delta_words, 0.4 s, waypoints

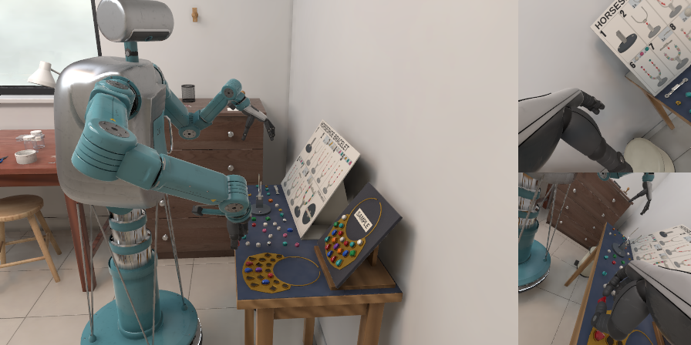R -48 539 859, -1 100 0, 21 0 98, 6, tips 18 32 106, 18 61 108, 6 44 66. L 1 423 1495, 0 100 0, -100 0 -8, 96, tips 15 12 123, 21 -106 124, 4 -106 125. Base. Camera 581, 1 36 93, 100 -2 0

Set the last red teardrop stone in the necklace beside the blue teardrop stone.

R right 9 near 31 cw 33 close 6t500502498i501495497m500500499 L right 0 tipaway 0 B500501500
